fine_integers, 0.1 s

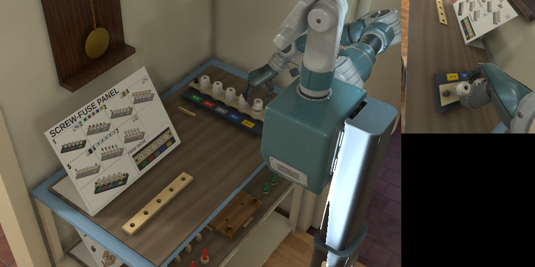R 414 -376 109, 0 0 -100, 64 77 0, 41, tips 15 18 124, 24 75 125, 6 74 125, -10 40 66, -21 39 60. Base. Camera -354 931 1309, 46 -58 -67, -79 -62 0
41402,-37569,10901,10691,29514,-59,4128,1491,1823,12424,2383,7458,12507,635,7446,12540,-967,4016,6577,-2147,3879,5967,0,0,0

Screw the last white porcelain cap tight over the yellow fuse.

41520,-37544,10818,3641,31182,-32,4176,1503,1832,12426,2382,7463,12504,635,7453,12536,-971,4010,6569,-2128,3874,5970,8,-5,2
